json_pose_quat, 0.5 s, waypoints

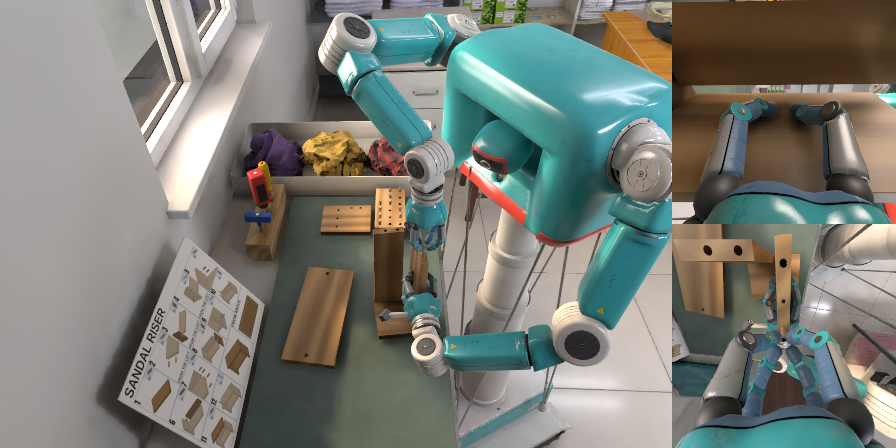R 305 33 316, -1 0 -100, -39 92 1, 12, tips 0 -12 123, 12 0 123, 0 13 123, -13 0 123. L 287 -8 153, -42 -91 -1, 63 -30 72, 19, tips 0 18 122, 19 0 122, 0 -14 122, -13 0 122. Base. Camera 755 663 1090, -27 -68 -68, -90 43 -7
{"right": {"position": [0.305, 0.033, 0.316], "rotation": [0.003, 0.201, -0.980, -0.002], "gripper": 0.012, "thumb": [0.000, -0.012, 0.123], "index": [0.012, 0.000, 0.123], "middle": [0.000, 0.013, 0.123], "ring": [-0.013, 0.000, 0.123]}, "left": {"position": [0.287, -0.008, 0.153], "rotation": [0.580, 0.699, 0.119, -0.401], "gripper": 0.019, "thumb": [0.000, 0.018, 0.122], "index": [0.019, 0.000, 0.122], "middle": [0.000, -0.014, 0.122], "ring": [-0.013, 0.000, 0.122]}, "base": [0.000, 0.000, 0.000]}

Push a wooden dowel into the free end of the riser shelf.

{"right": {"position": [0.305, 0.032, 0.316], "gripper": 0.002, "thumb": [0.000, -0.006, 0.123], "index": [0.007, 0.000, 0.123], "middle": [0.000, 0.009, 0.123], "ring": [-0.006, 0.000, 0.123]}, "left": {"position": [0.287, -0.007, 0.149], "rotation": [0.577, 0.701, 0.120, -0.401], "gripper": 0.004, "thumb": [0.002, -0.006, 0.107], "index": [-0.023, -0.003, 0.078], "middle": [0.007, 0.025, 0.087], "ring": [0.022, -0.004, 0.090]}}
